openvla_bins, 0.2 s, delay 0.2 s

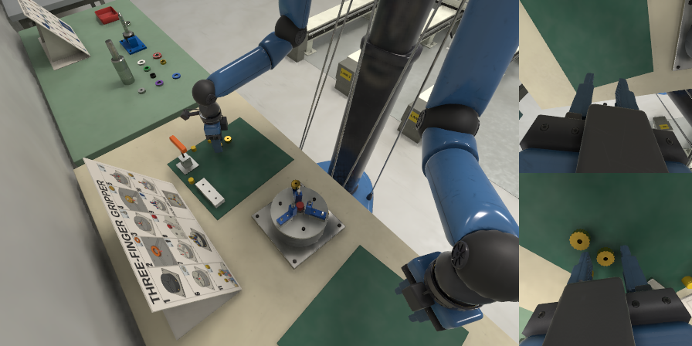R -148 -105 978, 5 58 81, 6 81 -58, 44. L 271 229 484, 4 57 82, -26 -78 56, 35. Base. Camera 763, -5 -57 -82

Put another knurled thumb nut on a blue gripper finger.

128 128 128 128 128 128 40 128 128 128 128 128 128 94 128 128 128
